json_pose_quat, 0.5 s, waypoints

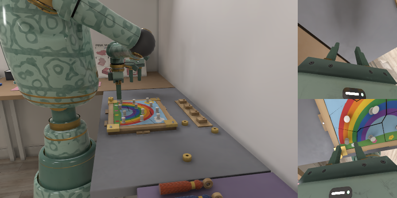R 235 110 64, 0 -1 -100, 1 -100 1, 40. L 340 369 85, 0 -1 -100, -83 -55 1, 50. Base. Camera 221 -924 357, 15 95 -29, 99 -16 -1
{"right": {"position": [0.235, 0.110, 0.064], "rotation": [0.003, 1.000, 0.005, 0.001], "gripper": 0.040}, "left": {"position": [0.340, 0.369, 0.085], "rotation": [0.006, 0.881, -0.472, 0.001], "gripper": 0.050}, "base": [0.000, 0.000, 0.000]}

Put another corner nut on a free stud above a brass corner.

{"right": {"position": [0.380, -0.035, 0.064], "rotation": [0.005, 1.000, 0.005, 0.000]}}
